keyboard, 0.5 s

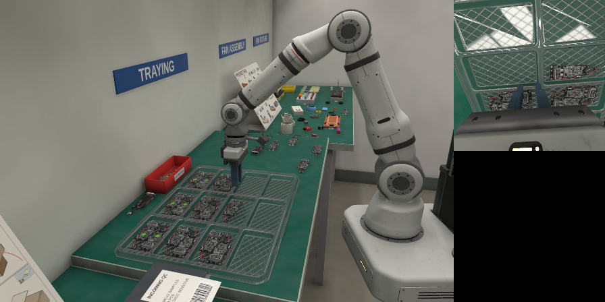R 14 484 1014, -1 100 0, -31 0 -95, 25. Base. Camera 1410, -1 35 94, 100 3 0

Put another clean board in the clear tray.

> d11 r1 w128 i1 j2
